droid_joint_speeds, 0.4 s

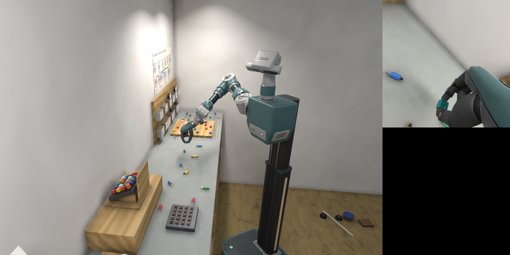R joints 63 113 -93 134 38 -41 68, 328 -415 123, 0 0 -100, 94 -33 0, 4, tips 15 33 124, 16 60 125, 6 45 63, -10 43 55, -22 42 51. Torso joints 777. Base. Camera 941 1001 866, -38 -84 -39, -91 42 0

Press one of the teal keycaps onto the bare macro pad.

[-0.02, -0.60, 0.25, 0.02, 0.08, -0.30, -0.18, 1.00, 0.003, 0.000, -0.001, 0.000, 0.000, 0.000, 0.000, 0.000, 0.000, 0.000, 0.000, 0.000, 0.000, 0.000, 0.000, 0.000, 0.000, 0.000, 0.000]
